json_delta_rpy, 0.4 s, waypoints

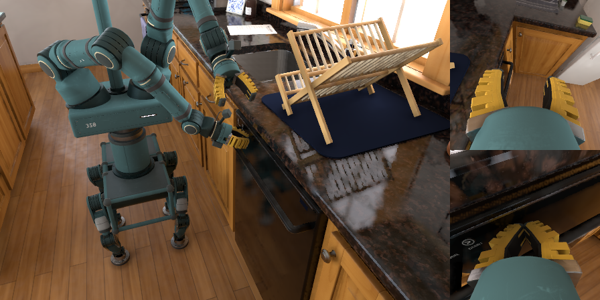R 461 392 817, 34 86 -37, 93 -37 0, 0. L 628 295 1072, 86 3 -50, 3 -100 0, 61. Camera 1370 12 1448, -78 26 -56, 32 95 -1

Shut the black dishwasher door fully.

{"right": {"position": {"x": -8.2, "y": -18.2, "z": 10.0}, "rotation": {"roll": 0.1, "pitch": -0.1, "yaw": -0.1}, "grip": 0.46}, "left": {"position": {"x": 0.0, "y": 1.0, "z": -0.2}, "grip": 0.69}}
